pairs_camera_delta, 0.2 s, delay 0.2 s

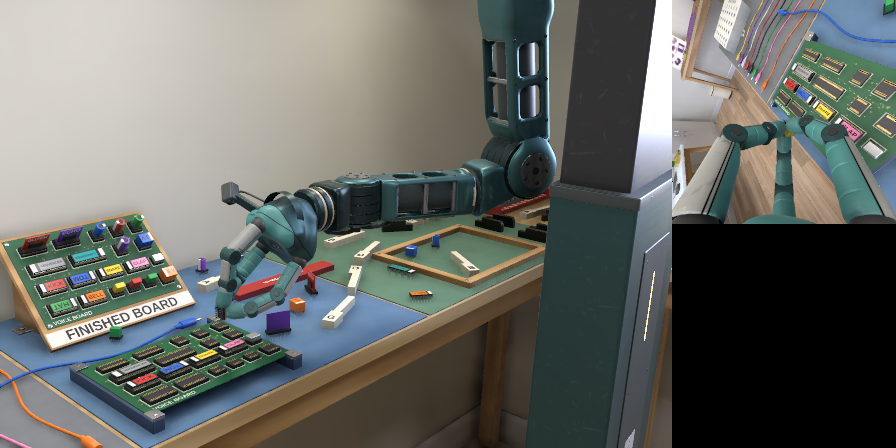R -132 97 944, -57 75 -34, 40 61 68, 3, tips 0 -6 149, 10 6 151, -9 5 152. Base. Camera 469, 2 -96 -28

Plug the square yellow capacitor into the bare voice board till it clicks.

position x=+1 y=-37 z=-11 grip=-3 thumb thumb_x=+0 thumb_y=+2 thumb_z=-1 index index_x=-15 index_y=-5 index_z=-8 middle middle_x=+15 middle_y=-5 middle_z=-8 | base forward=+0 left=+0 turn_left=+0.0
